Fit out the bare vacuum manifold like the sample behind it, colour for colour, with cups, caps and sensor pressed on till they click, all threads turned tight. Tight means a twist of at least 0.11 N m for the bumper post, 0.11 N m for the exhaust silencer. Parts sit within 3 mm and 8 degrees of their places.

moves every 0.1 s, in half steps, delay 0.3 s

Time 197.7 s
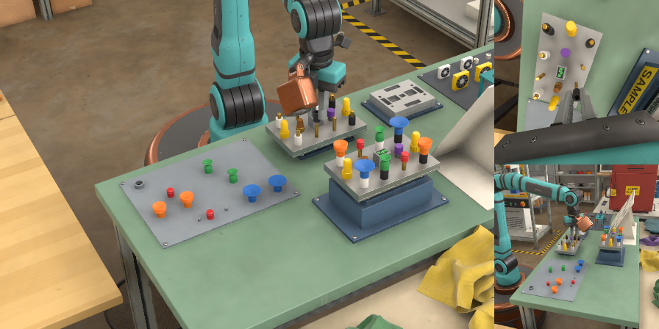C537 R526740618500600500585500447014

hold
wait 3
R499506503
R497512505
R497520505
R497524505
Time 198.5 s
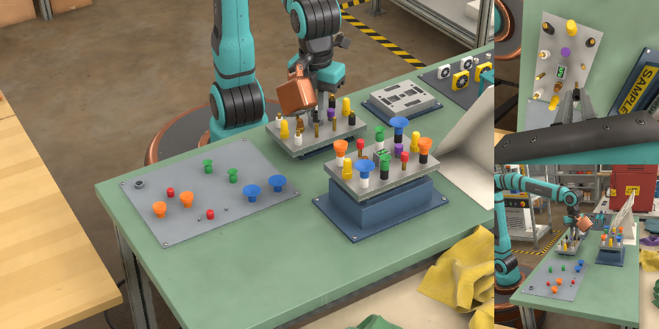C537 R526740618500600500585500447014

R499528503
R499536503
R498544501
R497536503
R497524503
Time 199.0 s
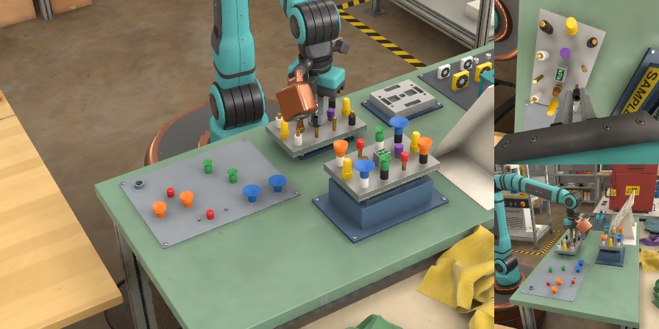C537 R526745618500600499585500447014

hold
hold
hold
R497500503500500500510
R497500503500500500509
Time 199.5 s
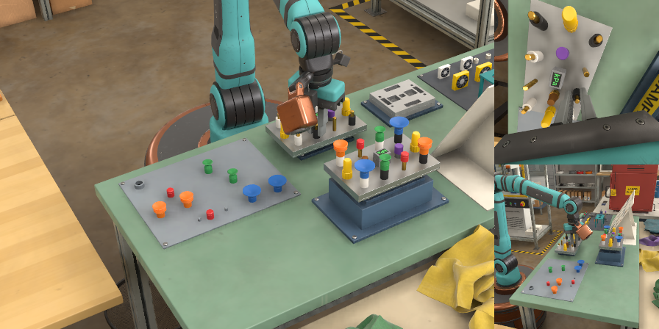C537 R526751618500600500585500447014

hold
hold
R500488500
R500476500
R492456494
R478436484
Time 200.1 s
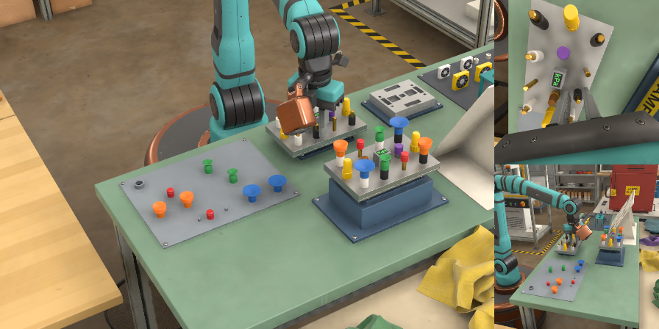C537 R525752618500600500585500447023

R456438462500504500506
R432462438500506500500
R411490419500510500500
R402508412500512500500
R400512410500514500500
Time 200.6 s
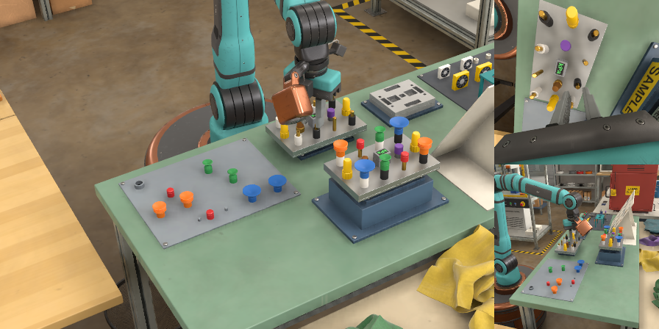C537 R523743615500600500585500447023

R400514410500516500500
R400514410499516503500
R400516410499516503500
R399514408499516503500
R399514408500516500500
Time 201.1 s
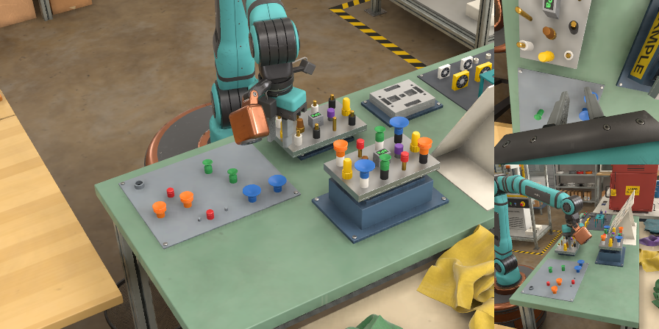C537 R503743597501600500580500440029

R400514410500514500500
R402516412498512501500
R415522424499510503500
R435530443
R459532465
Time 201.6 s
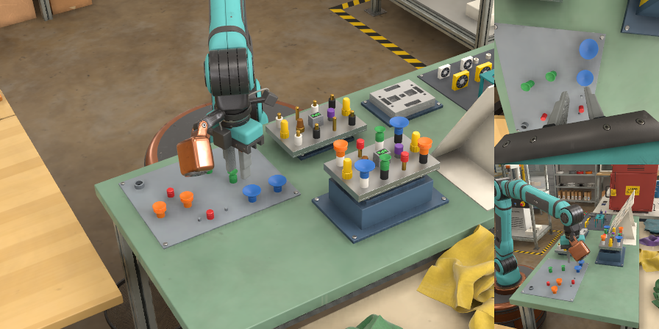C537 R482746577501600501572500431029

R482526483
R494514494
hold
hold
hold
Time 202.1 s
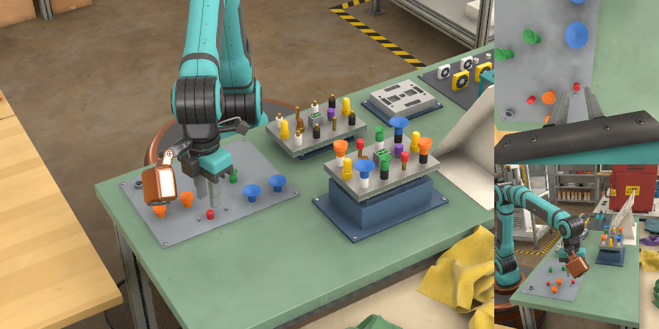C537 R469753565500600500569500427029

R501498502
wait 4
R503496503
hold
hold
R501498502
hold
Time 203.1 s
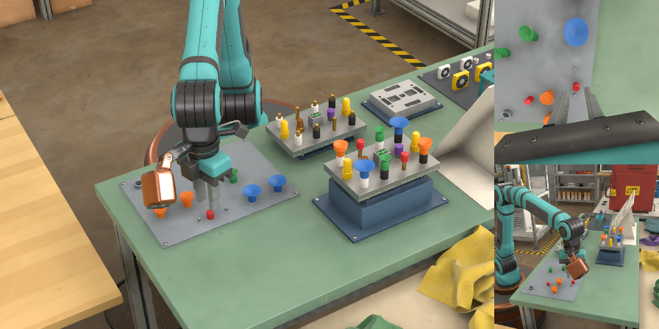C537 R469754565500600500569500427029

hold
R501504502
R501514504
R501528504
R500538506
R499536504
R499528504
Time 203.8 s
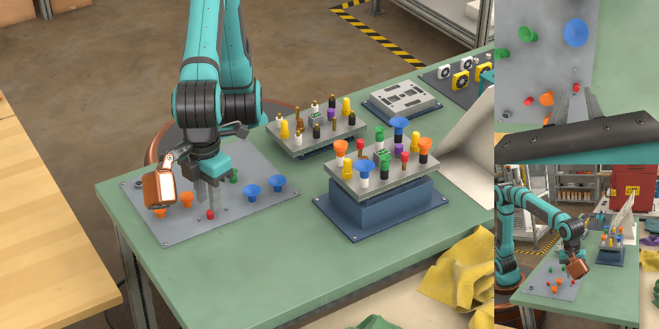C537 R469755565500600500569500427029

R501516502
hold
hold
R501496502500500500478
hold
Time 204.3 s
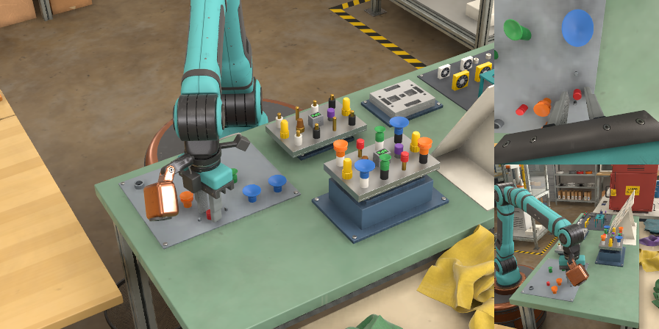C537 R469762565500600500569500427029

hold
hold
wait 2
R503486503
R509472508
R526456523
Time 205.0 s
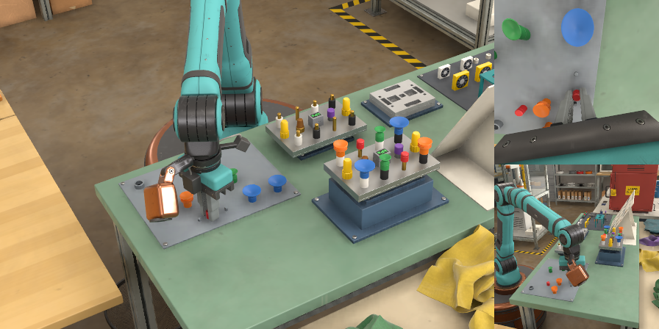C537 R469762565500600500569500427014

R548448544500498500500
R571452563500496500500
R588458577500494500500
R596468583500494500500
R598470584499492498500
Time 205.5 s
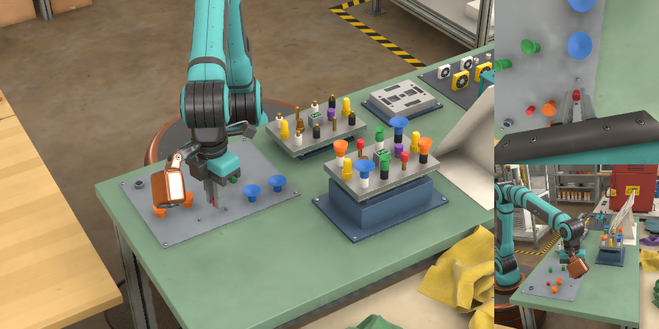C537 R474755570500600500569500428014

R599472586499492498500
R599472586499492498500
R599472586502492499500
R597472586502490499500
R596470585502490499500
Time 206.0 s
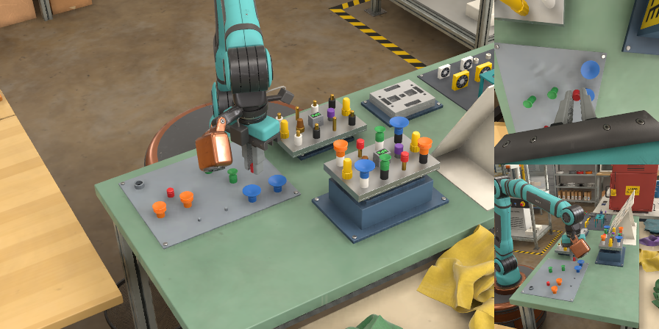C537 R494749587500600500573500432014

R596472585499492498500
R598470584499492498500
R596472585499492498500
R596472583502492499500
R591478580502494499500
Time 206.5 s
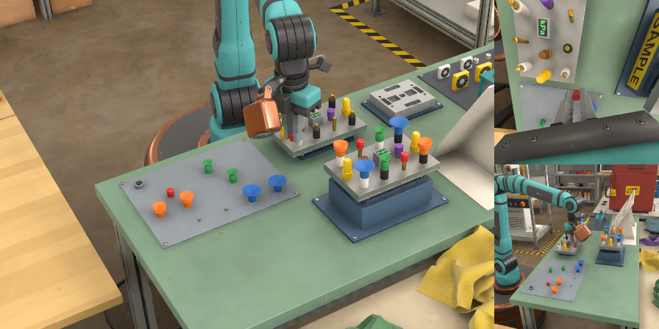C537 R515743605499600500577500436014

R573494565
R553510548
R528518527
R513518513
hold
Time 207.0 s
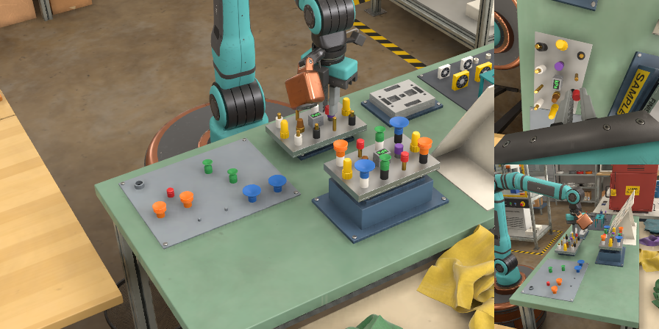C537 R533739621499600500580501440014

hold
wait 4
R496498501
hold
hold
hold
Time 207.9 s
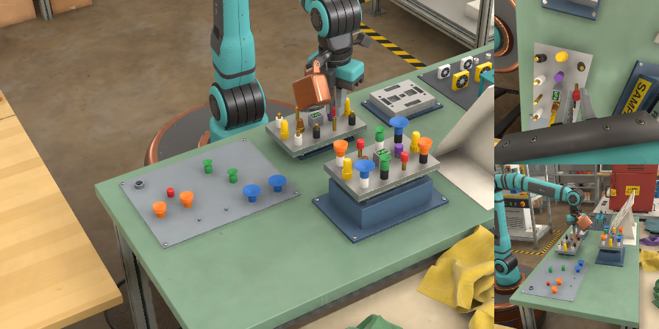C537 R536742623500600500580500440014

R499502503
R499508503
R499514503
R499520503
R499522503
R498522501
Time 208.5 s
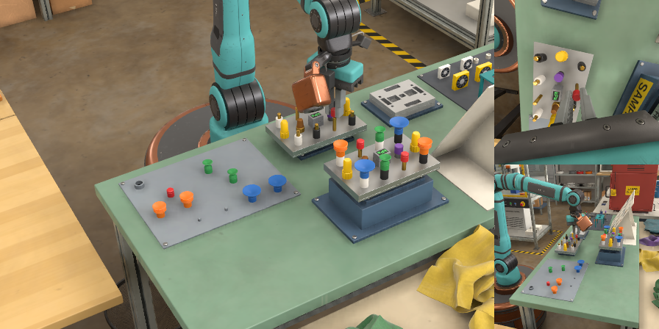C537 R536743623500600500580500440014

R498522501
R499518503
R499504503
R499492503
R499490503
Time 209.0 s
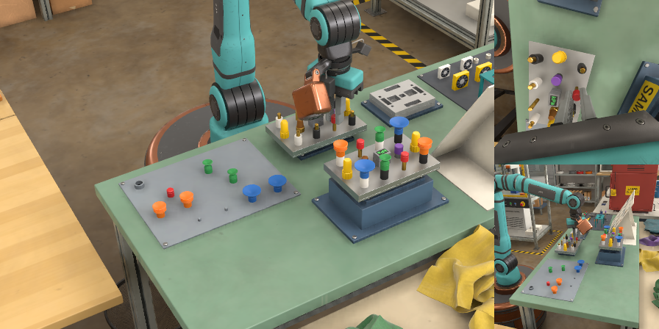C537 R536747623500600500580500440014

hold
hold
R497490503500500500510
R497490503500500500508
hold
R500498500
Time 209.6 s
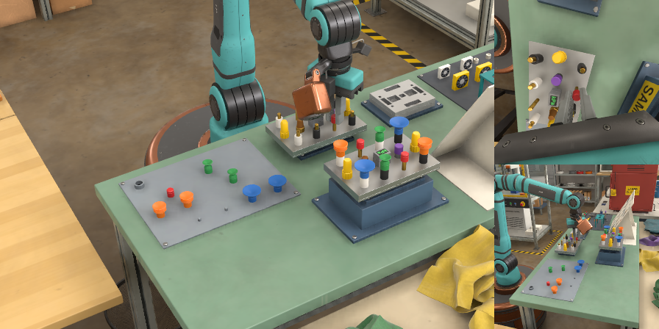C537 R536747623500600500580500440014

R500496500
R498484501
R491468499500498500500
R467456490499488498500
R438454476499476498507
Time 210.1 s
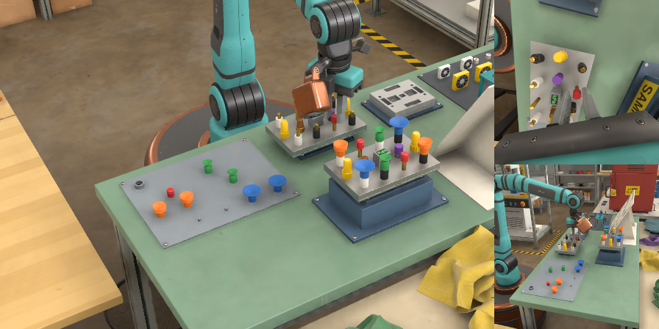C537 R536746623500600500580500440022

R406472461500460500500
R385492451500444500500
R376508447500430500500
R372512447498422501500
R370512447498416501500
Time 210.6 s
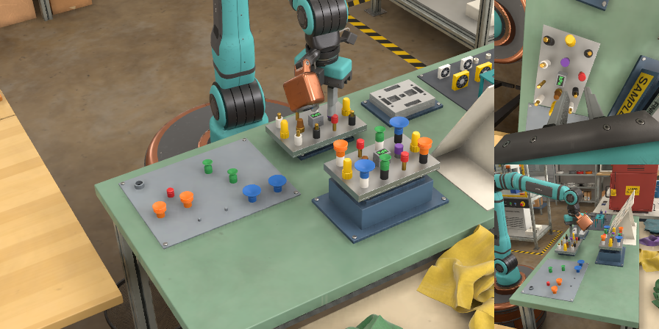C537 R527739620500600500587500450029

R370514447498410501500
R370514447498408501500
R372514447498406501500
R372514447498408501500
R372514447500410500500
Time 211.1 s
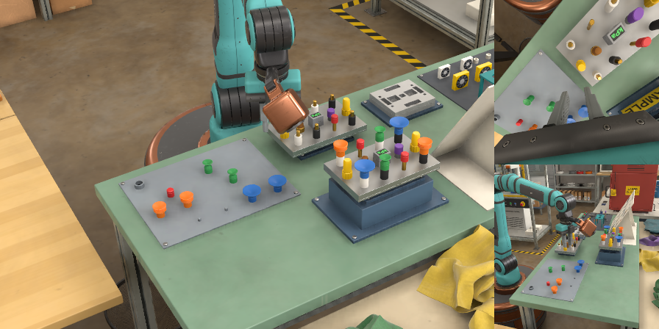C537 R501742608500600500600500505029

R371514445501414502500
R372514447501418502500
R373514446499424503500
R379516451498434501500
R401526458500452500500
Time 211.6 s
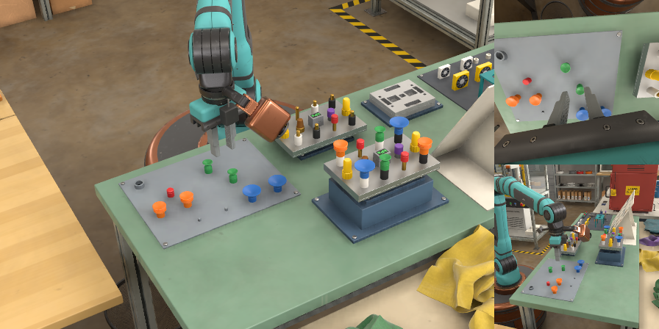C537 R473745596501600500575499566029

R428534471500470500500
R459530484
R484520495
R496510501
hold
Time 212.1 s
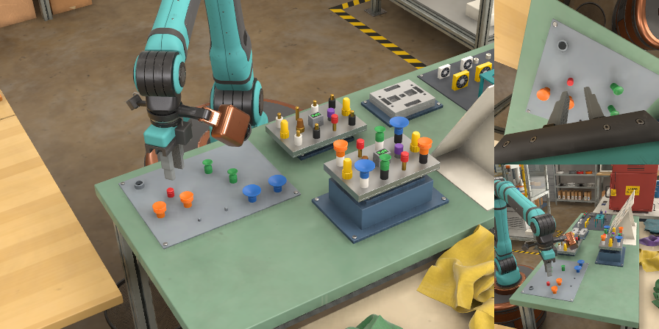C537 R450750585501600500539499592029

hold
hold
hold
hold
R503496501
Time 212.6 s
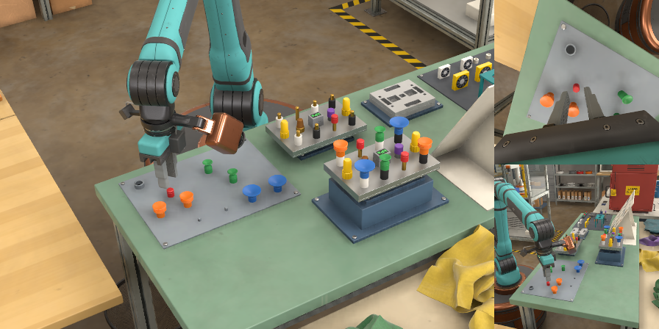C537 R448753585500600500537500593029

R505496503
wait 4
R500506500
R502514499
R502530499
R503538501
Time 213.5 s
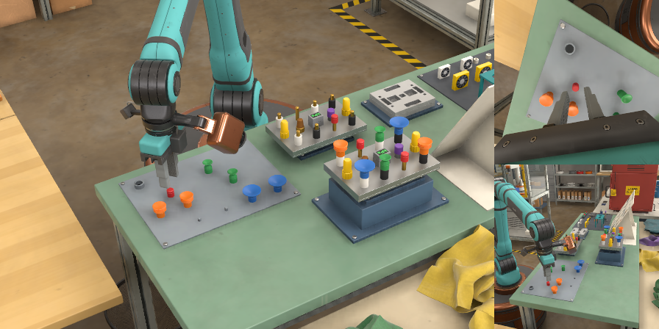C537 R448753585500600500537500593029

R501538502
R501528502
R501514502
hold
hold
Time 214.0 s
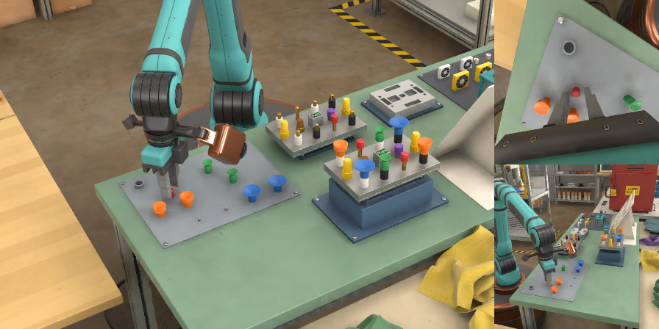C537 R448760584500600500537500593029

R503498501500500500478
hold
hold
hold
hold
hold
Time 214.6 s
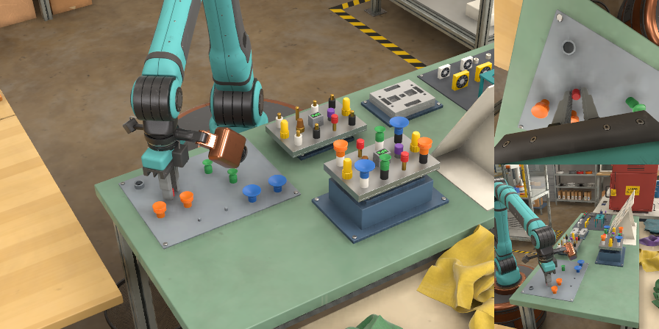C537 R448762584500600500537500593014

R503484503
R509468508
R533452525500506500500
R559446546501514502500
R587450567499522503500
R602458576500530500500
R610464582499536498500
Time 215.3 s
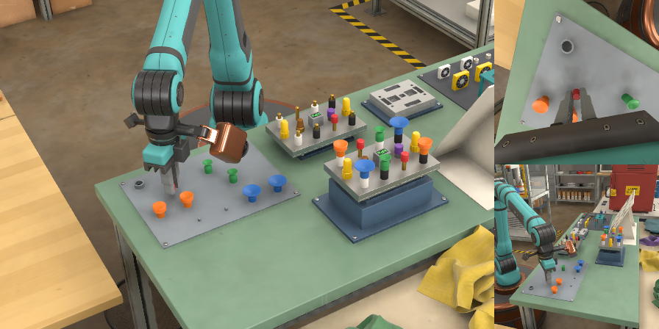C537 R450758585501600500538500593014

R611468584499540498500
R611470584500542500500
R611470584500544500500
R611470584501544497500
R611468584501544497500
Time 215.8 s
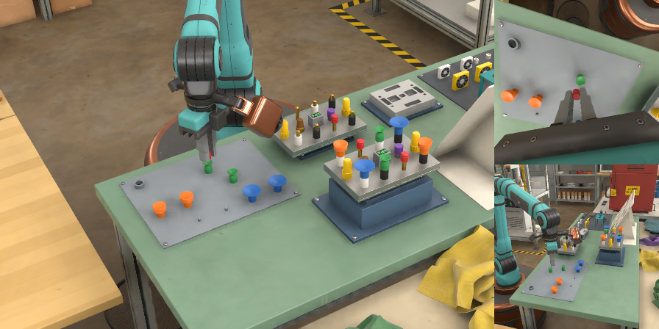C537 R470749601500600500557500582014

R611468584499542498500
R611468584500540500500
R610470582500536500500
R605474580501532497500
R587490567501524497500
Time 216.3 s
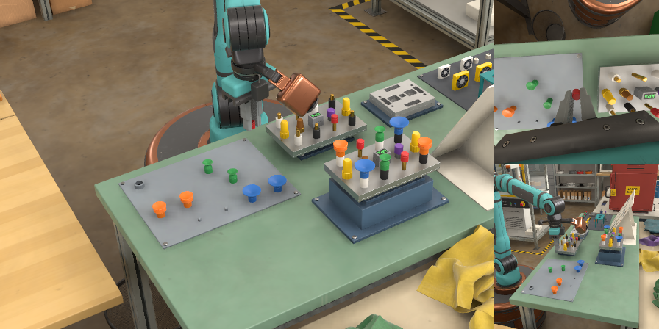C537 R494743618500600500580500559014

R565506551
R539516530499506498500
R519516515
R506510506500502500500
hold
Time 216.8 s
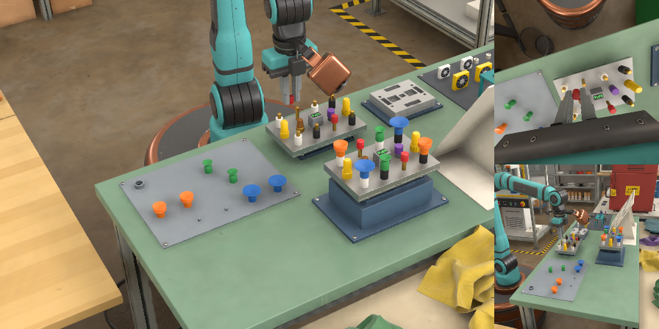C537 R514740634500600500591500541014

hold
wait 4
R496498501
hold
hold
hold
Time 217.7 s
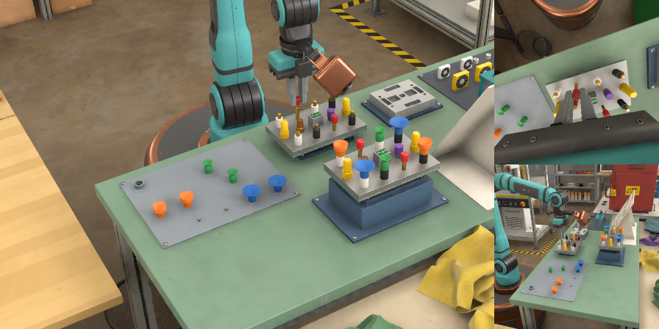C537 R516742635500600500592500540014

hold
R501504502
R500510500
R500518500
R500520500
R501522502
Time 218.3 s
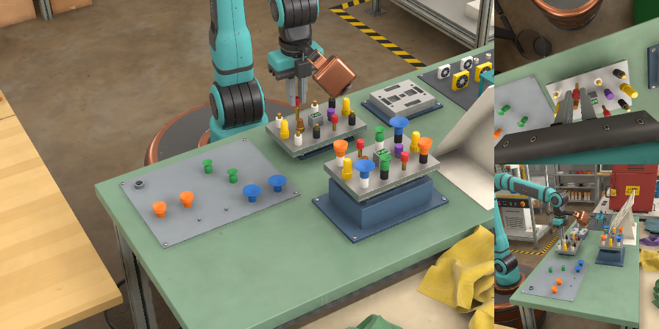C537 R516743635500600500592500540014

R499522503
R499522503
R499518503
R499506503
R499496503
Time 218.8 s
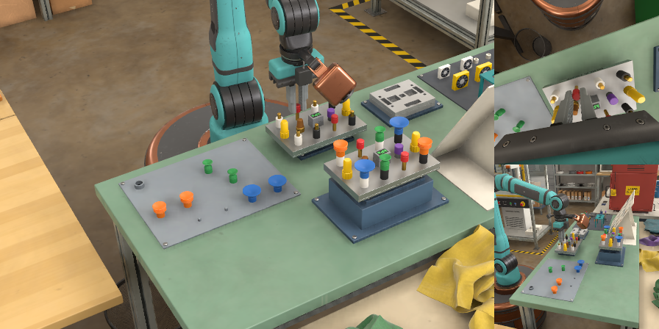C537 R516747635500600500592500540014

R499492503
hold
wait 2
R499492503500500500510
R499492503500500500508
hold
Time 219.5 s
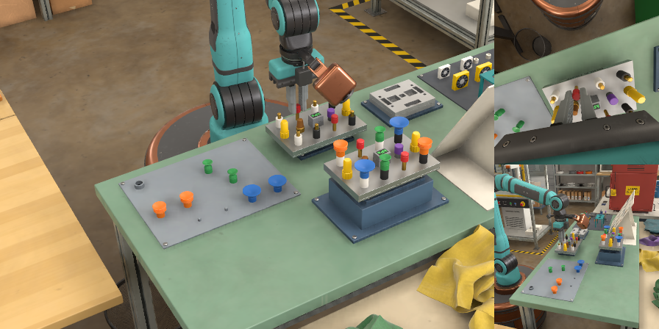C537 R516747635500600500592500540014

hold
R498492501
R498478501
R494464483500504500500
R488456456500510500500
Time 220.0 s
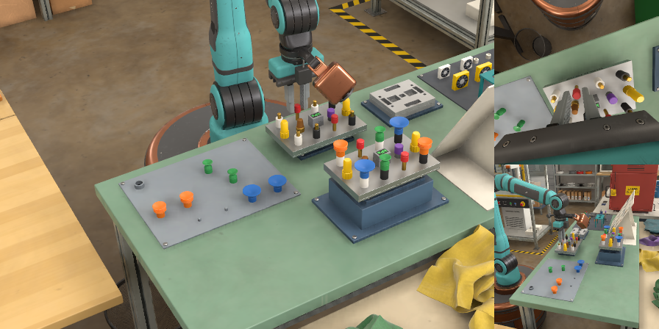C537 R516746635500600500592500540022

R477466423500520500530
R470488400500532500500
R468506388500542500500
R468516388500546500500
R469518390498546501500
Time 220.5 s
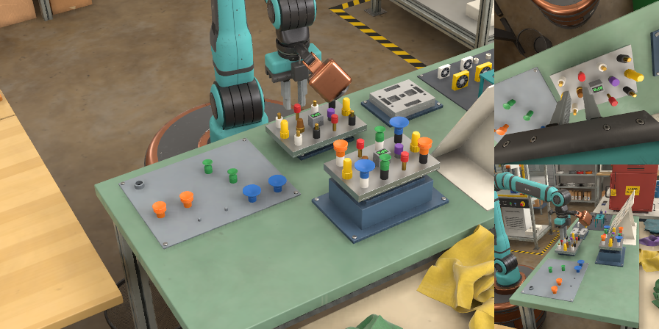C537 R514740627500600500594500533034

R468518393498546501500
R466520389498546501500
R468526386498544501500
R471534398498534501500
R478544425500522500500
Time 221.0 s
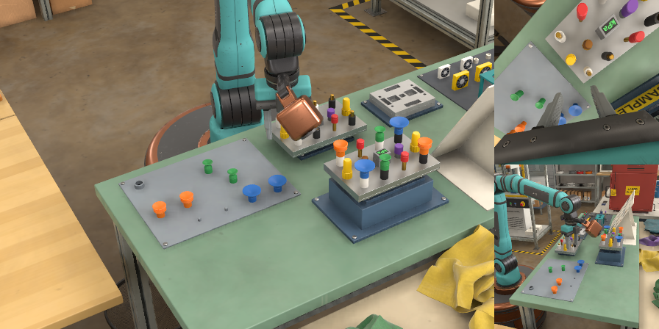C537 R507743603500600500600500500052

R487542458
R492534482
R496518495
R500508500499500503500
hold
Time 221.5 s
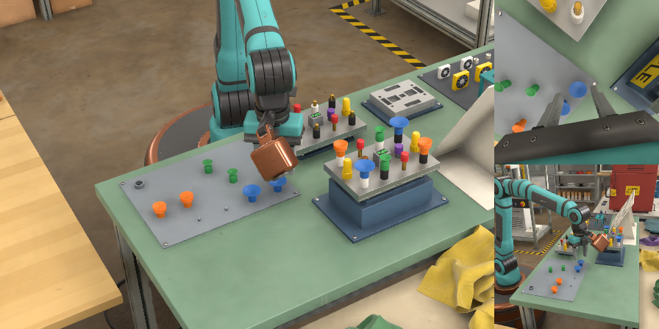C537 R503752585501600501598499480052

hold
hold
hold
R501508504
R503520503
R503530503
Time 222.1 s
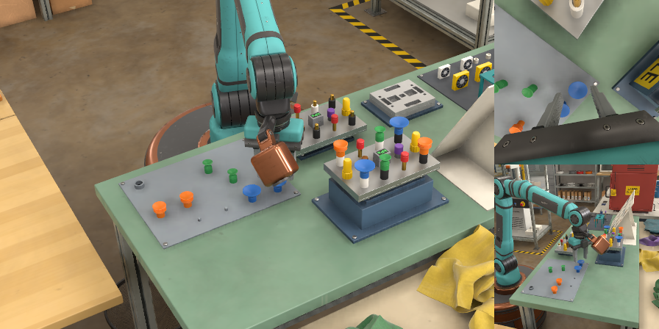C537 R503754585500600500598500480052

R503530501
R501520502
hold
hold
R501498502499500498474
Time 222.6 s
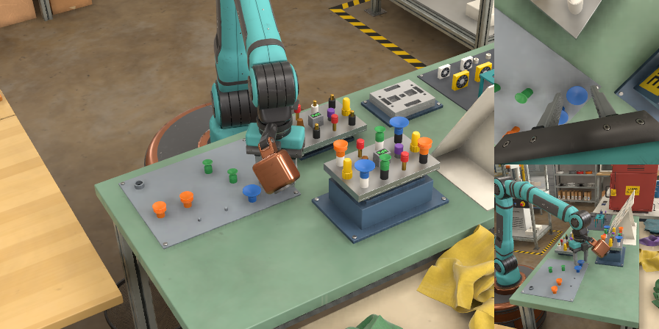C537 R503759585499600500598501480052

hold
hold
hold
hold
hold
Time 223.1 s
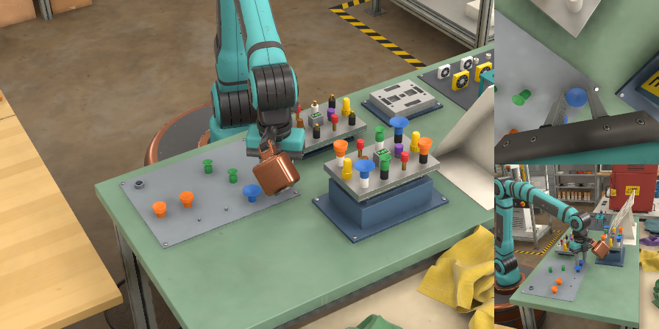C537 R503760585500600500598500480036

R499482503
R499464503
R502430506
R506408513500498500500
R522408543500490500500
R539426576500480500500
R554448602500468500500
